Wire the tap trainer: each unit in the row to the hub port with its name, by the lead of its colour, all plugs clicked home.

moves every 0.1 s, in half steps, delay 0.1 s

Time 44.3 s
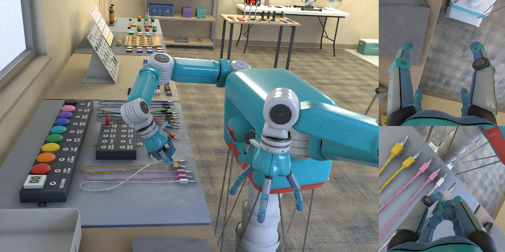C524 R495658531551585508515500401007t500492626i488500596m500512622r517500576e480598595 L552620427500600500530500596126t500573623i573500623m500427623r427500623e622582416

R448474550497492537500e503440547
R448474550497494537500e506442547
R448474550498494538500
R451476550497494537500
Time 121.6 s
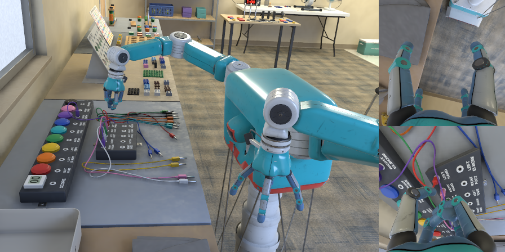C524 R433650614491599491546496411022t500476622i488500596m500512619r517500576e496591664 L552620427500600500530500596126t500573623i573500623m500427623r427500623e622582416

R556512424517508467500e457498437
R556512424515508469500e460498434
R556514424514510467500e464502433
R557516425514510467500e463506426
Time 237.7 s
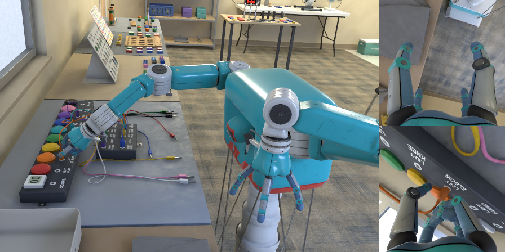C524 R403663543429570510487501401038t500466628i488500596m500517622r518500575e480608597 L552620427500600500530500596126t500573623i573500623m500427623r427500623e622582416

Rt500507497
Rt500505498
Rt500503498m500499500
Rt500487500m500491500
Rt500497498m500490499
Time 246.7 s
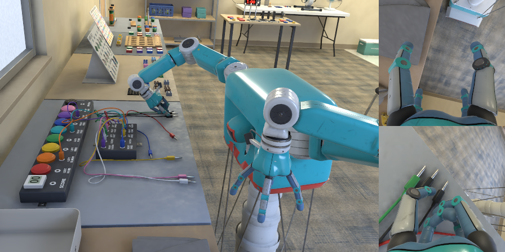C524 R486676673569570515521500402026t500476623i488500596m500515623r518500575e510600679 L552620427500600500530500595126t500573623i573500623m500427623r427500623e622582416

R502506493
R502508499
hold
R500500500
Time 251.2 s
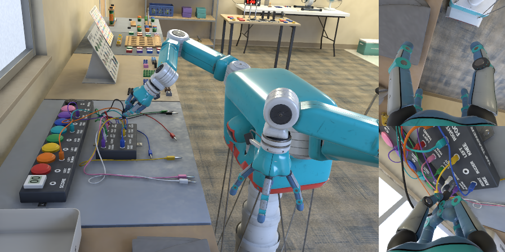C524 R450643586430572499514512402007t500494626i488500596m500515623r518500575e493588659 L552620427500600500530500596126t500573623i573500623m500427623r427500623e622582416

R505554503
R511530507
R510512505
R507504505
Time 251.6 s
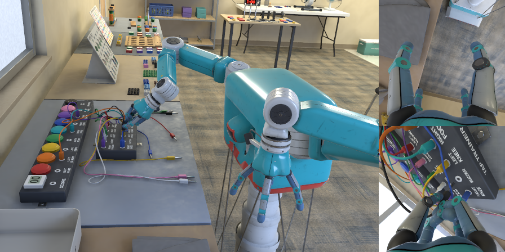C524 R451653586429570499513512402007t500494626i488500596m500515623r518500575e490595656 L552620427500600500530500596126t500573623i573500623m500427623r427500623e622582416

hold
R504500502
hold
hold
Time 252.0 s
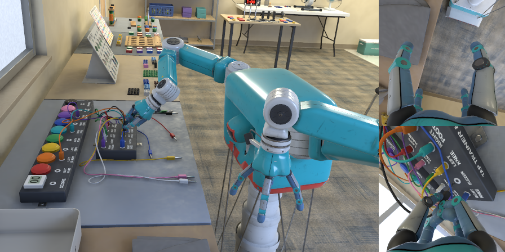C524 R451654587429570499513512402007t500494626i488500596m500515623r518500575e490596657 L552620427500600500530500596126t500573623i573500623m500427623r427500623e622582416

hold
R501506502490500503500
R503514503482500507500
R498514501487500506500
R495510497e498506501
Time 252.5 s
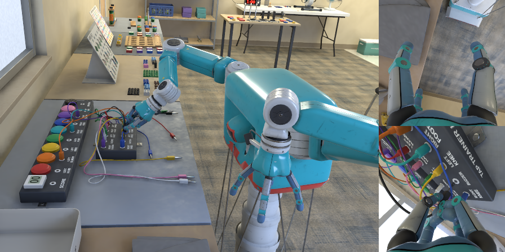C524 R451656587427568495513506401007t500494626i488500596m500515623r518500575e491598659 L552620427500600500530500595126t500573623i573500623m500427623r427500623e622582416

R492510494e494502490
R495508497
R500508500
R503508500
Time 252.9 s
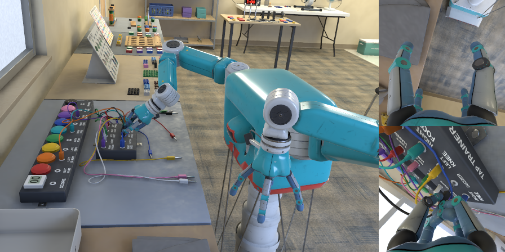C524 R450659586427568493513504401007t500494626i488500596m500515623r518500575e490599659 L552620427500600500530500596126t500573623i573500623m500427623r427500623e622582416

R503508500
R501506502
hold
hold
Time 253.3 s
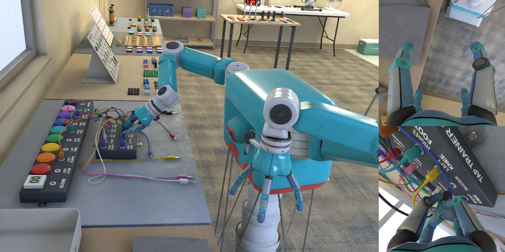C524 R450660586427568493513504401007t500494626i488500596m500515623r518500575e490600659 L552620427500600500530500596126t500573623i573500623m500427623r427500623e622582416

hold
R503504503
R504510505
R500514503500500500500
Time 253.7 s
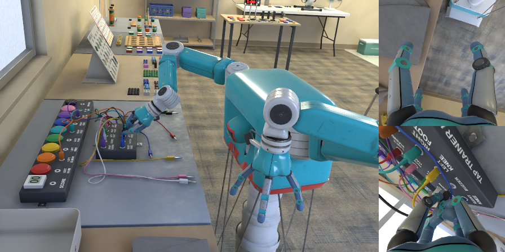C524 R450661587426567493513504401007t500494625i488500596m500515623r518500575e490600659 L552620427500600500530500595126t500573623i573500623m500427623r427500623e622582416

R496516498
R495518497
R497514500
R505516503
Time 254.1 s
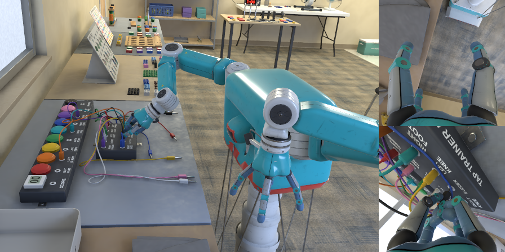C524 R450663586426567493513504401007t500494625i488500596m500515623r518500575e490602658 L552620427500600500530500595126t500573623i573500623m500427623r427500623e622582416

R509520508
R508522506
R507526505
R503530503
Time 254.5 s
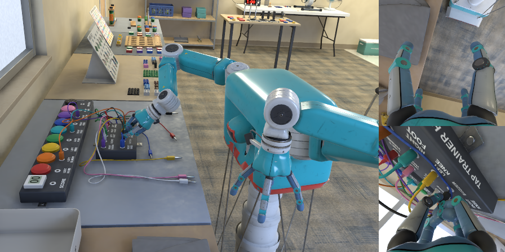C524 R450663587425566493513504401007t500495625i488500596m500516623r518500575e490603659 L552620427500600500530500596126t500573623i573500623m500427623r427500623e622582416

R498532501
R500528500
R504528502
hold
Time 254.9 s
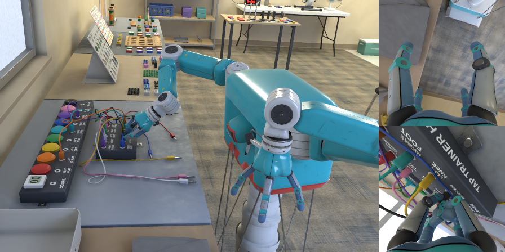C524 R450665586425566493513504401007t500494625i488500596m500515623r518500575e489604658 L553620427500600500530500596126t500573623i573500623m500427623r427500623e622582416

R503524503
R503516503
R503508503
R503506503
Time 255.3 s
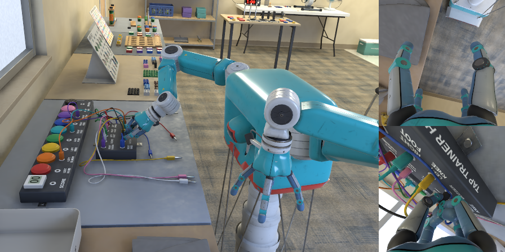C524 R450665586425566493513504401007t500494625i488500596m500515623r518500575e489604658 L552620427500600500530500596126t500573623i573500623m500427623r427500623e622582416

hold
hold
Rt500482506m500499500
Rt500477505
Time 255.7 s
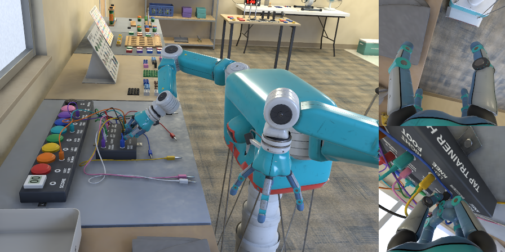C524 R450665586426567493513504401008t500494625i488500596m500515623r518500575e490604658 L552620427500600500530500596126t500573623i573500623m500427623r427500623e622582416

Rt500484502
Rt500483500
Rt500484499
Rt500484499m500497499
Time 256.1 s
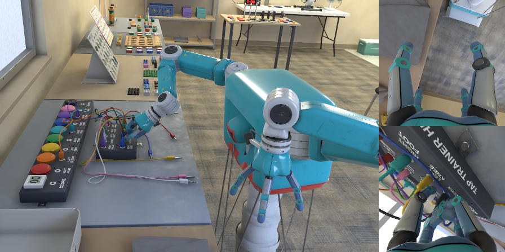C524 R450666586426567493513504401027t500475629i488500596m500516623r518500575e489604658 L552620427500600500530500596126t500573623i573500623m500427623r427500623e622582416

Rt500484499
Rt500484498m500499500
Rt500485498m500501500
Rt500485498m500501500
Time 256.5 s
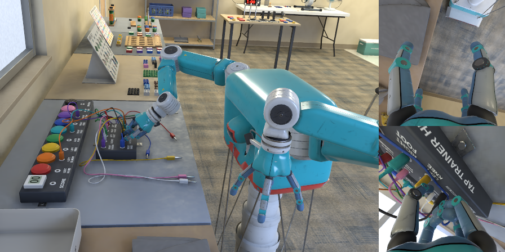C524 R451667586427568493513504401031t500470625i488500596m500514623r518500575e489605658 L552620426500600500530500595126t500573623i573500623m500427623r427500623e622582416

Rt500486497
Rt500489498
R494496505t500491499
R489484493497500500500
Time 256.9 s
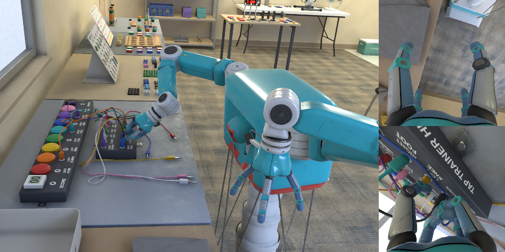C524 R451667586427568493513504401035t500466620i488500596m500515623r518500575e489605658 L552620427500600500530500595126t500573623i573500623m500427623r427500623e622582416

R484470485493500498500
R487468490494500500500t500492500
R488474502
Rt500495499
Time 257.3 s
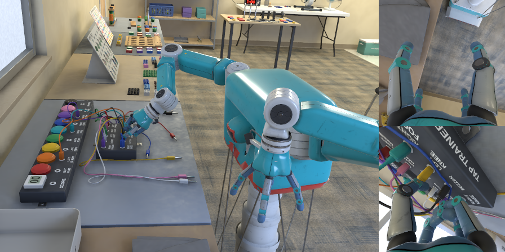C524 R449663584428568491513500401042t500460620i488500596m500515623r518500575e489603657 L552620427500600500530500596126t500573623i573500623m500427623r427500623e622582416

R500490503t500495499
Rt500494498
Rt500494498
Rt500490499m500491500
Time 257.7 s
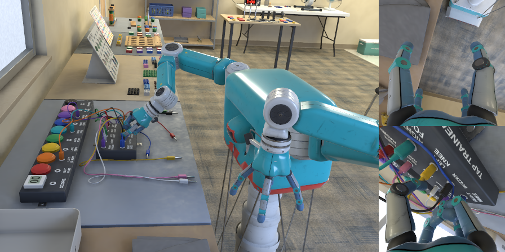C524 R449661584427568491513500401045t500456618i488500596m500515623r518500575e490602658 L552620427500600500530500596126t500573623i573500623m500427623r427500623e622582416

Rt500510501m500490499
Rt500518504m500490498
Rt500508509
Rt500510507
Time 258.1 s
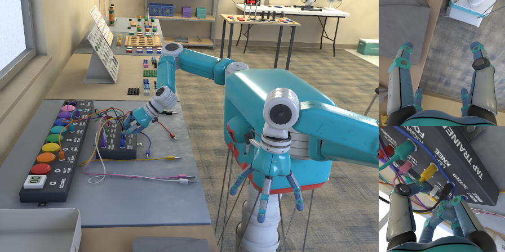C524 R449661584427568491513501401026t500466620i488500596m500506622r518500575e490602658 L552620427500600500530500596126t500573623i573500623m500427623r427500623e622582416

Rt500514504m500496498
Rt500519500m500494497
Rt500522496m500493496
Rt500517495m500492495
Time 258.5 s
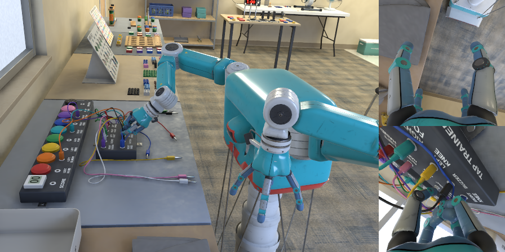C524 R449661584427568491513500401009t500482626i488500596m500505622r518500575e490602658 L552620427500600500530500596126t500573623i573500623m500427623r427500623e622582416

Rt500514495m500491494
Rt500521487m500490493
Rt500524485m500488492
Rt500525484m500485490
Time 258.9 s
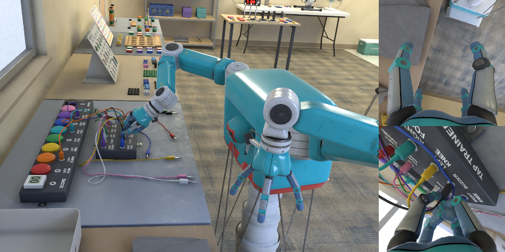C524 R449661585427568491513501401002t500491624i488500596m500507623r518500575e490602658 L552620427500600500530500596126t500573623i573500623m500427623r427500623e622582416

R500502497m500483489
R502510496t500521487
R502522496t500518489
R502534496
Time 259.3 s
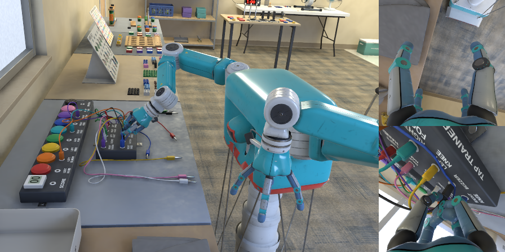C524 R449661585426567491513501401002t500493624i488500596m500509623r518500575e490602658 L552620427500600500530500596126t500573623i573500623m500427623r427500623e622582416

R502542496t500502497m500493497e494520492
R502542496t500499499m500489495e494514492
Rt500497499m500486493
R502524499t500501498m500486493
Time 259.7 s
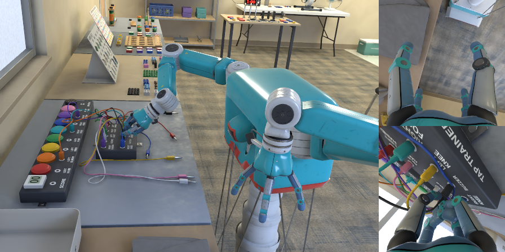C524 R449662584425565491513501401003t500490624i488500596m500507622r518500575e489603658 L553620427500600500530500595126t500573623i573500623m500427623r427500623e622582416

R501512502t500506496m500486493
R503510503t500514492m500485492
hold
hold
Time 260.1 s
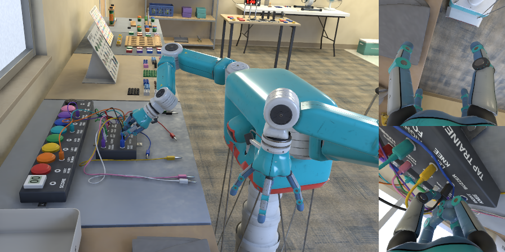C524 R449662584426567491513501401003t500488623i488500596m500505623r518500575e489602658 L552620427500600500530500596126t500573623i573500623m500427623r427500623e622582416

hold
Rt500489499m500509501
Rt500484501
Rt500485500m500509500
Rt500485499m500509500
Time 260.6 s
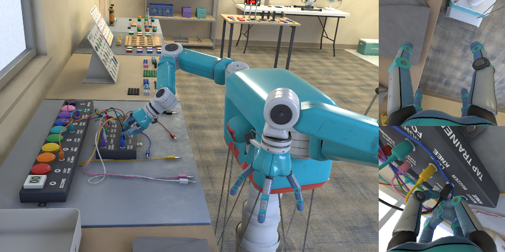C524 R449663584427568491513501401013t500482622i488500596m500508622r518500575e489602658 L552620427500600500530500596126t500573623i573500623m500427623r427500623e622582416

Rt500497498m500507500
Rt500503499m500503501
Rt500507499
Rt500506500m500500501
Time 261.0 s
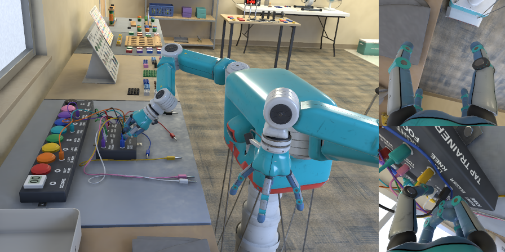C524 R449664585427568491513501401029t500472622i488500596m500515622r518500575e489602658 L552620427500600500530500596126t500573623i573500623m500427623r427500623e622582416

Rt500503500
Rt500501501
Rt500499501
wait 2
R503500500
hold
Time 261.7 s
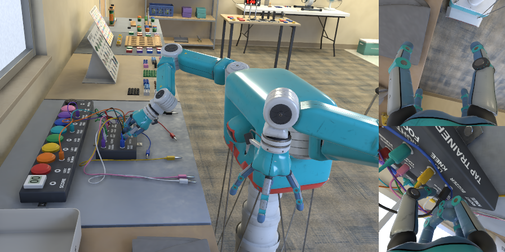C524 R449664584427568491513501401024t500477622i488500596m500514622r518500575e489602658 L552620427500600500530500595126t500573623i573500623m500427623r427500623e622582416

R504504499
R503506500
hold
hold
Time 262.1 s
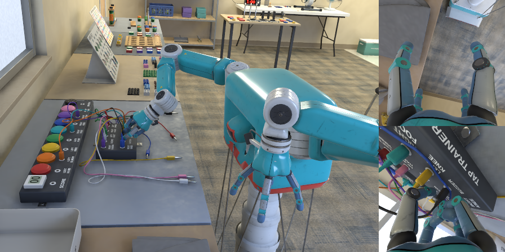C524 R449665584427568491513500401024t500477622i488500596m500514623r518500575e489603657 L552620427500600500530500596126t500573623i573500623m500427623r427500623e622582416

hold
Rt500515501m500485494
Rm500485493
Rt500517499m500485493
Rt500518494m500484490
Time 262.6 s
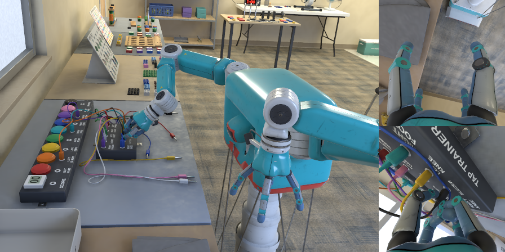C524 R449665584427568491513500401010t500485624i488500596m500508621r518500575e489603658 L552620427500600500530500596126t500573623i573500623m500427623r427500623e622582416

Rt500527485m500483489
Rt500528483m500483488
Rt500528483
Rt500528482
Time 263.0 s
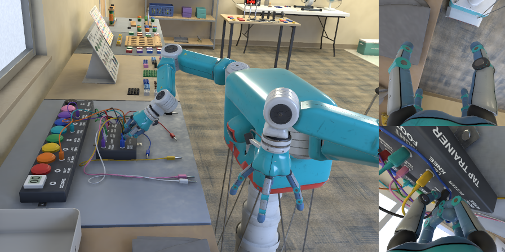C524 R449665585427568491513501401007t500489626i488500596m500510622r518500575e489603658 L552620427500600500530500596126t500573623i573500623m500427623r427500623e622582416

Rt500526484
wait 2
R502496496
R503492497
R503488497
R503484497
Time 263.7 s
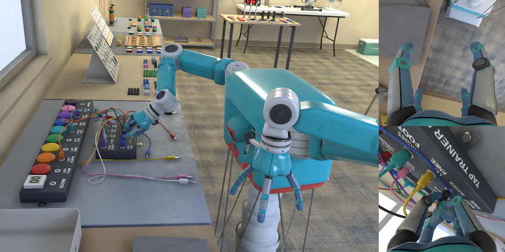C524 R449665586428568492512501401008t500492626i488500596m500513622r518500575e490603658 L552620427500600500530500596126t500573623i573500623m500427623r427500623e622582416

R502482496
R502480496
R502476496
R502474496
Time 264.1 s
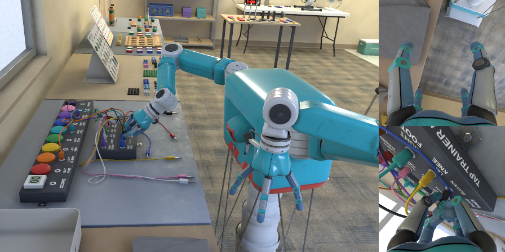C524 R450664586428569492513501401008t500492626i488500596m500514623r518500575e490602658 L552620427500600500530500596126t500573623i573500623m500427623r427500623e622582416

R502472496
R502474496
R502476496
R502480499
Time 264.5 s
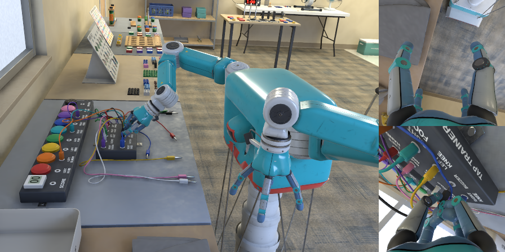C524 R449660585427568491513501401008t500493626i488500596m500515623r518500575e490600659 L552620427500600500530500595126t500573623i573500623m500427623r427500623e622582416

R500480500
R498480501
R497482500
R493484498
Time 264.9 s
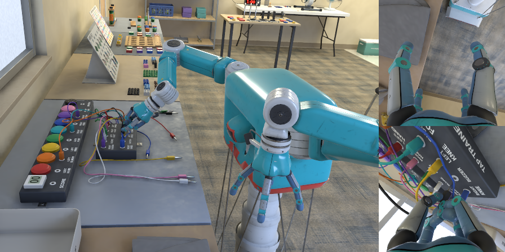C524 R449656585427568491513501401008t500494625i488500596m500515623r518500575e491598659 L552620427500600500530500595126t500573623i573500623m500427623r427500623e622582416

R494494500
R496504501
R500510500
R503510500
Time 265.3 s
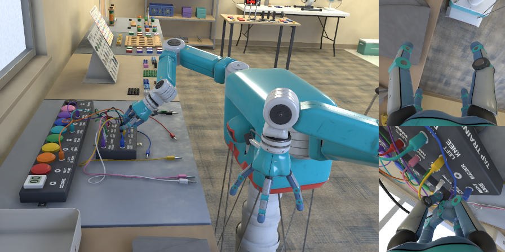C524 R448655585427568491513501401008t500494625i488500596m500515623r518500575e491597659 L552620427500600500530500595126t500573623i573500623m500427623r427500623e622582416

R503506500
R503502500
R503500500
hold
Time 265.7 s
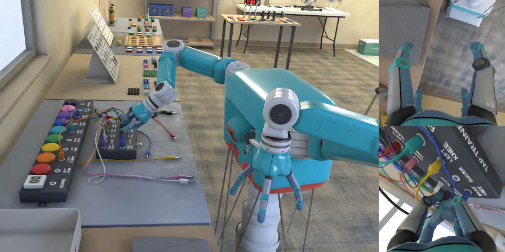C524 R448657585427568491513500401008t500494625i488500596m500515623r518500575e491599659 L552620427500600500530500596126t500573623i573500623m500427623r427500623e622582416

hold
hold
R510496502
R520496504
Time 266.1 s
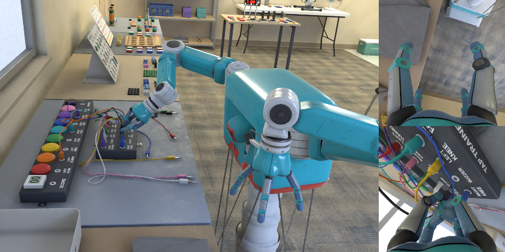C524 R449657585427568491513501401008t500494625i488500596m500515623r518500575e491599659 L552620427500600500530500596126t500573623i573500623m500427623r427500623e622582416

R529496507
R536496506
R538496505
R535498504e501496502
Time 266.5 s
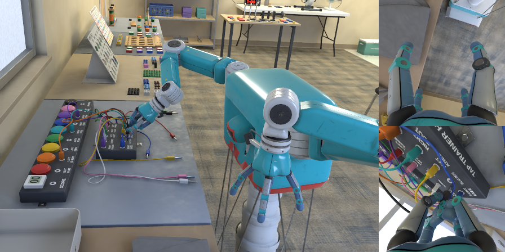C524 R455657586427568491513501401008t500494625i488500596m500515623r518500575e492599660 L552620427500600500530500596126t500573623i573500623m500427623r427500623e622582416

R529498504
R521496500
R506498500
R489496499
